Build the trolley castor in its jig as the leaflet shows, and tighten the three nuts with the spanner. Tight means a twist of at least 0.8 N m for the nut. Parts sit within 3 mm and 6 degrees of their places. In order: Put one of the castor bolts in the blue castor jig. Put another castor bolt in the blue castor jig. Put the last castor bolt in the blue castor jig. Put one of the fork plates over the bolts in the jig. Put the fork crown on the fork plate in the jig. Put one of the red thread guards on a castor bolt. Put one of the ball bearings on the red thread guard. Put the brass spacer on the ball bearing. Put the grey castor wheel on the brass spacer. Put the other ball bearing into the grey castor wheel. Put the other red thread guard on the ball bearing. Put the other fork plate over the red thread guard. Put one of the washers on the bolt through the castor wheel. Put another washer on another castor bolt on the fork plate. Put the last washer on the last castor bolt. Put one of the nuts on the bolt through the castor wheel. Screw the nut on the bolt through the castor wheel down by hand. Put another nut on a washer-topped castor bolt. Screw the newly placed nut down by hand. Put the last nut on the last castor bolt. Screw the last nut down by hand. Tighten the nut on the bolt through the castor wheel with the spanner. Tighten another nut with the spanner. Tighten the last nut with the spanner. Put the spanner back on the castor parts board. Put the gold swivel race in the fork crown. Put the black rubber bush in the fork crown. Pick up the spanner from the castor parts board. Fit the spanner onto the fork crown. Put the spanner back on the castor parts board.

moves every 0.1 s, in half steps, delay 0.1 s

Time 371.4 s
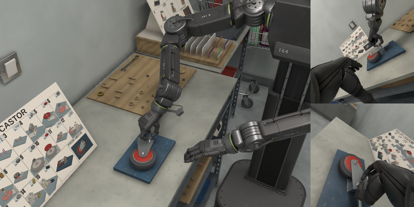C537 R494717479501600500417501445005t515526590i516549591m505538553r491536547l482535543e522645563 L537705441471596503595529490080t513510603i518411604m503410605r489410602l476412586e642645443

hold
hold
R503498500501498501500
hold
hold
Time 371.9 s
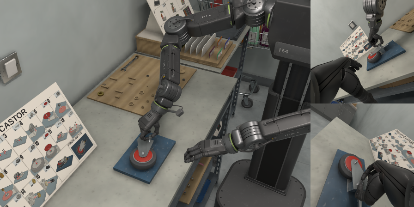C537 R494717479500600500417500444005t515526590i516549591m505538553r491536547l482535543e522645562 L537705441471596503595529490080t513510603i518411604m503410605r489410602l476412586e642645443

R504498502500500500500
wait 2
R500498500
R499496499
hold
